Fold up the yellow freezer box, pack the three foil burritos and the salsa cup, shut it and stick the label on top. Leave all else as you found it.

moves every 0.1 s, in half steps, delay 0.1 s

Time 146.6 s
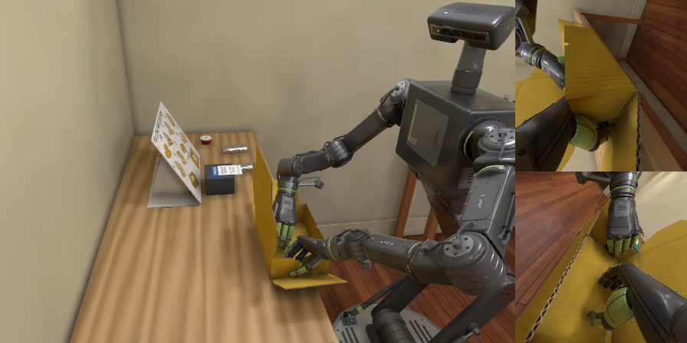C528 R521686492479598499503500400051t516514624i521581625m504580625r488581621l473582609e575650573 L524685453428565476531500405001t514469624i521453625m504453626r488451622l472451610e597616383

R506416519t500511498i500495499m500497499
R510410531t499500500i500499500m500499500
R509414542497502500500t500498500m500501500
R506428560493504498500t500495501
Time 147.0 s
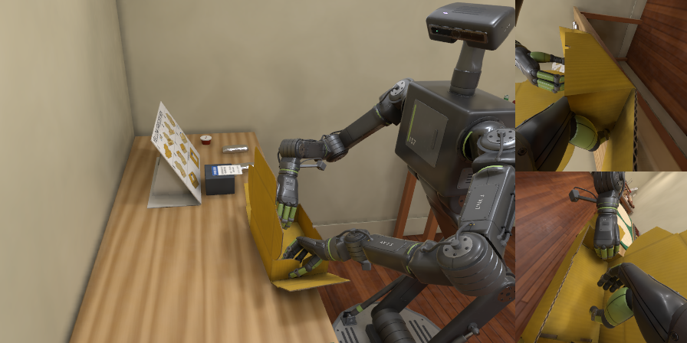C528 R522670496479598499503500400041t515521623i521576625m504577625r488579621l473580609e572646577 L524685452429566476532500405000t515468624i521452625m504453626r488452622l472451610e597615383

R504444576490506495500m500501500
R501464591486508493500 L503502500
R499478601484508493500
R497482605481508493500e553490568
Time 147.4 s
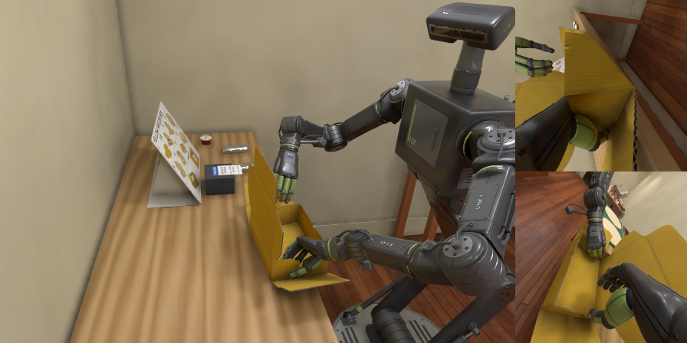C528 R523657515482598491498491400047t515516624i521577625m504578625r488579621l473580609e578641594 L524685452429566476532500405000t515468624i521452625m504453626r488452622l472451610e597615383

R496486606481510493500e556490560
R497498605481510493500
R496506603481510493500 Lt503495499m500504498r500501500l501500499
R493518603481512493500
